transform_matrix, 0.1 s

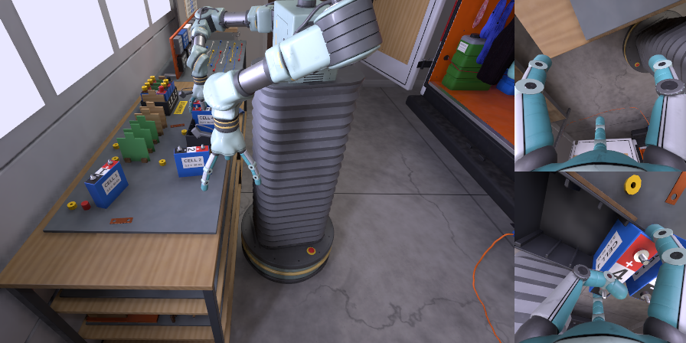R 402 -157 122, -1 0 -100, -16 -99 0, 107, tips 0 28 100, 70 34 145, -71 34 145. L 333 419 235, 0 0 -100, 0 -100 0, 142, tips 0 82 147, 71 -41 147, -71 -41 147. Base. Camera 360 1009 729, -13 -76 -64, -99 16 1
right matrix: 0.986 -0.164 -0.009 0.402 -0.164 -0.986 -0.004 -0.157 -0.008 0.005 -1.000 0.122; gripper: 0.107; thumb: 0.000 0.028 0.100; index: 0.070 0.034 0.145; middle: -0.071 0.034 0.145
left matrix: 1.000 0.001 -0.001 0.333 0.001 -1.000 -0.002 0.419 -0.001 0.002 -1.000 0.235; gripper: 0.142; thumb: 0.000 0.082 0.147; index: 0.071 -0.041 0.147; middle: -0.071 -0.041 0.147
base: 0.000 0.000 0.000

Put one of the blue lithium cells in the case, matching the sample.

right matrix: 0.986 -0.164 -0.012 0.402 -0.164 -0.986 -0.012 -0.158 -0.010 0.014 -1.000 0.124; gripper: 0.092; thumb: 0.000 0.027 0.100; index: 0.064 0.036 0.145; middle: -0.065 0.035 0.145
left matrix: 1.000 0.002 -0.001 0.333 0.002 -1.000 -0.002 0.419 -0.001 0.002 -1.000 0.235
